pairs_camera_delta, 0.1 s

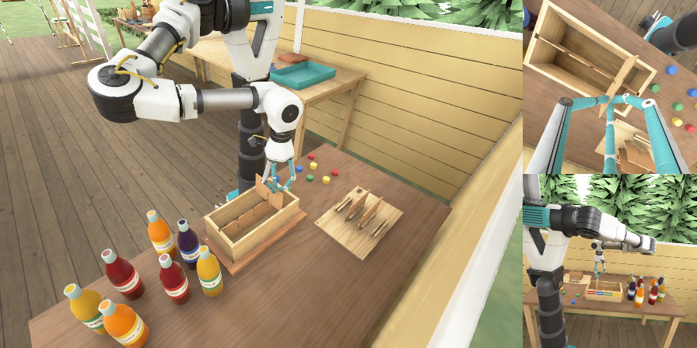R 48 51 794, -2 74 67, 74 -44 51, 0, tips 0 -7 198, 4 3 198, -4 3 198. Base. Camera 721, 2 -76 -66

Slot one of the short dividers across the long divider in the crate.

position x=-1 y=+24 z=+21 rotation rx=-0.1 ry=+0.0 rz=-0.1 grip=+41 thumb thumb_x=+0 thumb_y=+25 thumb_z=-11 index index_x=-30 index_y=-18 index_z=-18 middle middle_x=+30 middle_y=-19 middle_z=-18 | base forward=+0 left=+0 turn_left=+0.0
